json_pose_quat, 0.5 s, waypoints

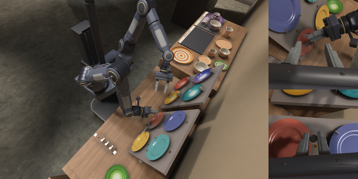R 543 -44 255, 61 66 -43, 43 17 89, 17. L 496 36 411, 35 -62 -70, -87 -49 1, 50. Base. Camera 589 -441 1147, -27 43 -86, 78 62 6
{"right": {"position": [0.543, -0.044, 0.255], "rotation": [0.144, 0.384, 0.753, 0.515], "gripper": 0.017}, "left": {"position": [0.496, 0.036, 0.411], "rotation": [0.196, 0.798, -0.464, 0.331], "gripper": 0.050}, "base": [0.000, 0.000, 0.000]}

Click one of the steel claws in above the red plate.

{"right": {"position": [0.576, -0.050, 0.240], "gripper": 0.000}, "left": {"position": [0.496, 0.035, 0.411], "rotation": [0.197, 0.799, -0.464, 0.328]}}
